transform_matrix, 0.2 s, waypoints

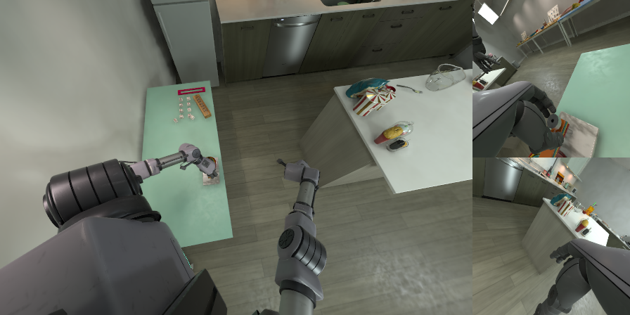R 617 89 208, 0 0 -100, 100 0 0, 96, tips 15 -12 123, 26 105 124, 5 106 125, -16 106 122, -40 102 103. L 234 385 108, -2 0 -100, -44 90 1, 36, tips 15 -21 124, 23 -73 125, 5 -72 125, -11 -40 66, -27 -38 59. Base. Camera 195 48 1030, 24 33 -92, 81 -59 0
right matrix: 0.000 1.000 -0.001 0.617 1.000 0.000 0.001 0.089 0.001 -0.001 -1.000 0.208; gripper: 0.096; thumb: 0.015 -0.012 0.123; index: 0.026 0.105 0.124; middle: 0.005 0.106 0.125; ring: -0.016 0.106 0.122; little: -0.040 0.102 0.103
left matrix: -0.896 -0.443 -0.016 0.234 -0.443 0.896 0.005 0.385 0.012 0.012 -1.000 0.108; gripper: 0.036; thumb: 0.015 -0.021 0.124; index: 0.023 -0.073 0.125; middle: 0.005 -0.072 0.125; ring: -0.011 -0.040 0.066; little: -0.027 -0.038 0.059
base: 0.000 0.000 0.000

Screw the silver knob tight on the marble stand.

right matrix: 0.000 1.000 0.000 0.617 1.000 0.000 0.000 0.089 0.000 0.000 -1.000 0.207
left matrix: -0.601 -0.799 -0.006 0.233 -0.799 0.601 0.003 0.383 0.001 0.006 -1.000 0.108; middle: 0.005 -0.071 0.125
